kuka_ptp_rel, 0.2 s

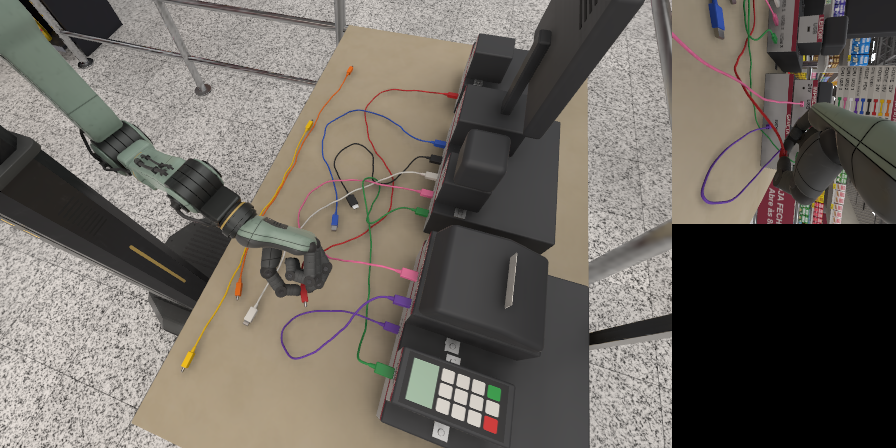R joints 106 7 110 4 -54 -66, -108 -591 121, -65 -45 -61, 53 -85 6, 0, tips 22 42 129, 25 68 131, 8 55 75, -14 52 67. Torso joints 654. Base. Camera -218 -719 679, 42 20 -89, 35 -94 -5

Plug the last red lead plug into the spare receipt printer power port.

PTP_REL {A1 1.31, A2 1.16, A3 1.17, A4 9.06, A5 -3.18, A6 -8.66}
GRIP(0.3)
SET_middle({middle_x 0.0, middle_y -1.0, middle_z 0.1})
